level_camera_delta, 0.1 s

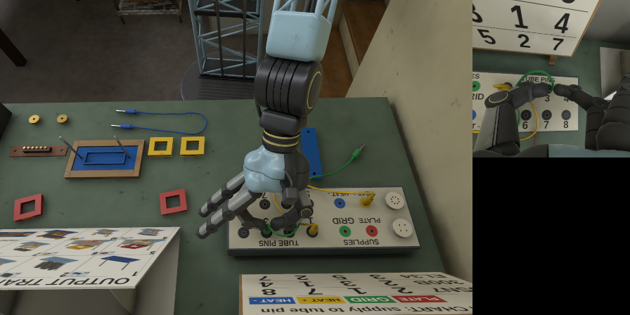R 52 567 156, -8 83 -56, -100 -10 0, 7, tips 0 -17 158, 30 125 157, 0 14 160, -30 124 157. Camera 678, -1 88 48, 100 2 0

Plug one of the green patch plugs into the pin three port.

R500500500500500500493t500503500i500500500m500495500r500502499
